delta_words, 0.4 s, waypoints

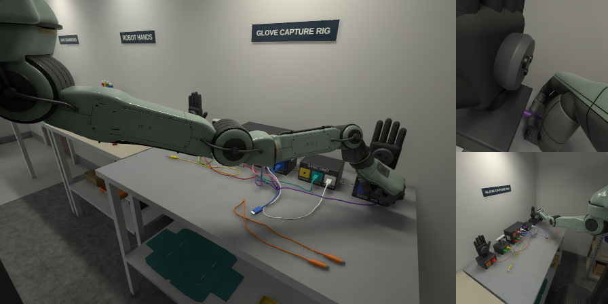R 490 435 627, 19 95 26, 80 0 -60, 0, tips 21 43 129, 24 66 132, 8 54 75, -13 52 67. Base. Camera 467, 0 40 92, 100 -1 0

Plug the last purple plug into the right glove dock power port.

R right 0 open 1t500499500i500501500m500500500r500500500 B500500501
